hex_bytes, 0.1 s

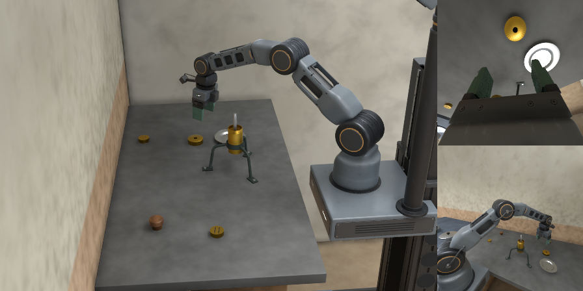R -79 920 1884, -11 99 6, 45 0 89, 74. Base. Camera 1069, -1 49 87, 100 3 0

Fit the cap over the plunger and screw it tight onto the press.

85483A90A80181387B379800800800
